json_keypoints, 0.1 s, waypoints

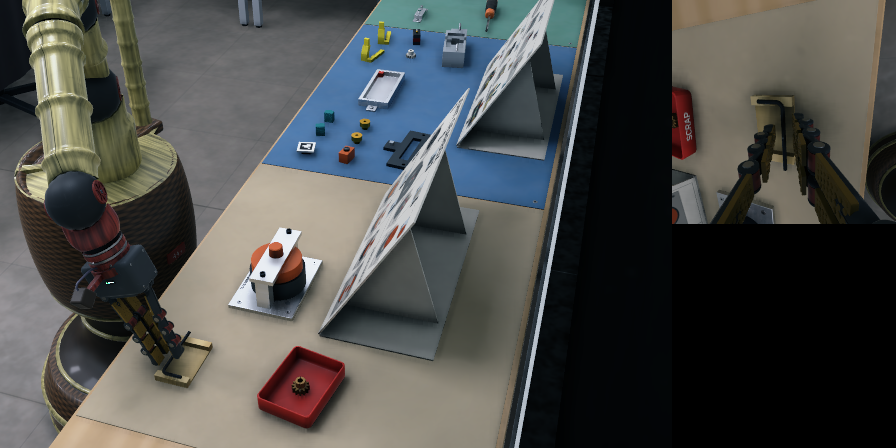R 576 -426 35, 35 7 -93, -91 -19 -36, 21. Base. Camera 1268 -1045 933, -41 68 -60, 86 51 -2
{"arm": {"points": [534.2, -434.5, 147.4, 594.7, -421.8, 42.5, 557.6, -429.5, 28.1]}, "base": [0.0, 0.0, 0.000]}

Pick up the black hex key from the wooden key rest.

{"arm": {"points": [537.4, -433.2, 137.8, 595.2, -420.9, 32.0, 563.4, -427.6, 19.5]}, "base": [0.1, 0.0, 0.000]}
